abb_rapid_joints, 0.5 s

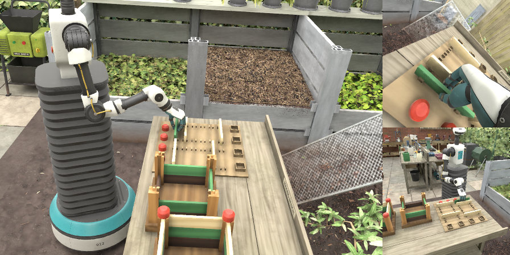R joints 2 13 106 5 -72 14, 455 -312 45, 0 0 -100, 98 -18 0, 8, tips 15 34 125, 22 58 127, 4 56 126, -13 52 122, -28 52 109. Torso joints 457. Base. Camera -39 -1826 1045, 30 79 -53, 94 -32 5
MoveAbsJ [1.8,13.2,106.2,4.8,-71.5,14.0], vmax, fine, tool0;
g_MoveTo 8.0;
Set_thumb [15.4,33.6,124.9];
Set_index [21.8,57.5,126.9];
Set_middle [4.2,55.7,125.8];
Set_ring [-13.1,51.7,122.3];
Set_little [-27.9,51.6,109.4];
Set_torso [457.1];
Set_base [0.0,0.0,0.0];

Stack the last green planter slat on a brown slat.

MoveAbsJ [2.6,14.0,109.7,5.6,-75.9,14.5], vmax, fine, tool0;
g_MoveTo 0.0;
Set_thumb [16.1,49.5,119.5];
Set_index [20.4,46.7,123.0];
Set_middle [4.6,52.3,123.8];
Set_ring [-12.2,47.7,120.5];
Set_little [-27.6,50.8,109.3];
Set_base [0.0,0.1,0.0];
